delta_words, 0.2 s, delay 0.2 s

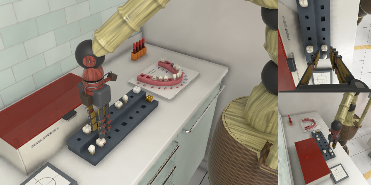R -133 600 638, 0 100 1, 82 1 -58, 36. Camera 710, 0 58 82, 100 0 0

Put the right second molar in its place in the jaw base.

R down 7 away 1 tipaway 0
